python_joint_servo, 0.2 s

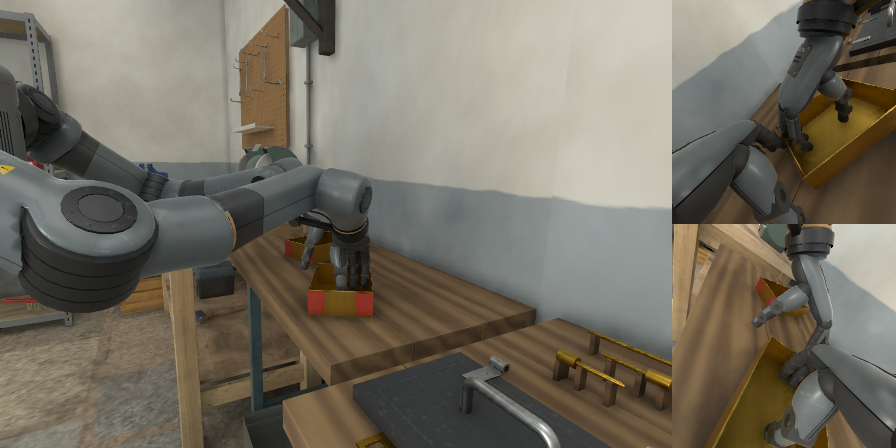R joints 55 17 -45 70 62 -62 -18, 652 60 18, 1 0 -100, 42 91 1, 60, tips 15 7 123, 27 85 125, 6 82 124, -16 85 121. L joints 35 42 -36 98 45 -64 24, 649 154 35, -2 -7 -100, -93 37 -1, 96, tips 17 13 122, 28 -98 126, 6 -107 125, -18 -107 121. Torso joints 587. Base. Camera 460 -601 272, 25 95 -18, 97 -25 1
right.servo_j([0.966, 0.302, -0.792, 1.229, 1.078, -1.084, -0.321])
right.gripper.move(0.060)
right.move_thumb(0.015, 0.007, 0.123)
right.move_index(0.027, 0.085, 0.125)
right.move_middle(0.006, 0.082, 0.124)
right.move_ring(-0.016, 0.085, 0.121)
left.servo_j([0.619, 0.737, -0.622, 1.705, 0.782, -1.119, 0.412])
left.gripper.move(0.096)
left.move_thumb(0.017, 0.013, 0.122)
left.move_index(0.028, -0.098, 0.126)
left.move_middle(0.006, -0.107, 0.125)
left.move_ring(-0.018, -0.107, 0.121)
torso.move(0.587)
base.move(0.000, 0.000, 0.000)

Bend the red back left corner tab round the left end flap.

right.servo_j([0.974, 0.279, -0.804, 1.173, 1.092, -1.071, -0.355])
right.gripper.move(0.061)
right.move_thumb(0.012, 0.009, 0.123)
right.move_middle(0.006, 0.090, 0.124)
left.servo_j([0.634, 0.719, -0.636, 1.694, 0.801, -1.116, 0.393])
left.move_index(0.028, -0.101, 0.125)
left.move_middle(0.006, -0.108, 0.125)
left.move_ring(-0.018, -0.106, 0.121)
torso.move(0.586)
